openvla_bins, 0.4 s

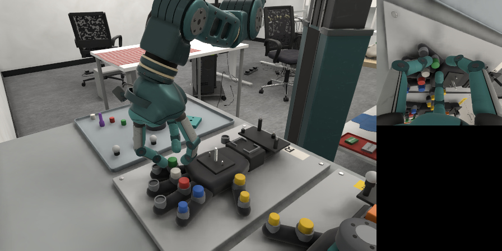R -26 54 475, 21 82 54, 88 -40 26, 31, tips 0 -24 152, 21 12 152, -20 12 152. Base. Camera 332, -3 -88 -47

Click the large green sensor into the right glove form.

127 129 128 128 128 128 50 128 129 128 127 127 128 129 128 128 128 128 128
